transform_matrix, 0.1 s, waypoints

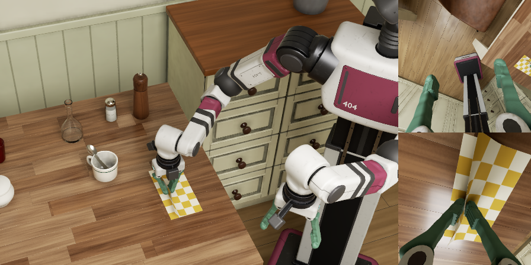R 247 -486 20, 0 0 -100, -71 70 0, 2. L 523 -66 387, 0 0 -100, 0 -100 0, 100. Camera 1413 52 1532, -66 -26 -70, -40 91 5
right matrix: -0.702 -0.712 0.001 0.247 -0.712 0.702 0.004 -0.486 -0.003 0.002 -1.000 0.020; gripper: 0.002
left matrix: 1.000 0.001 0.000 0.523 0.001 -1.000 0.000 -0.066 0.000 0.000 -1.000 0.387; gripper: 0.100

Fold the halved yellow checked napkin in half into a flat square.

right matrix: -0.700 -0.714 0.008 0.247 -0.714 0.700 -0.003 -0.487 -0.004 -0.008 -1.000 0.018; gripper: 0.025
